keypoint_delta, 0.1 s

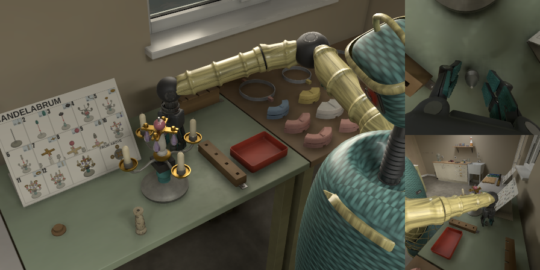R -121 1035 1301, 0 100 0, -90 1 43, 56. Camera 1062, -1 61 79, 100 1 0

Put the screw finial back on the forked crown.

R500505499496501503504501499
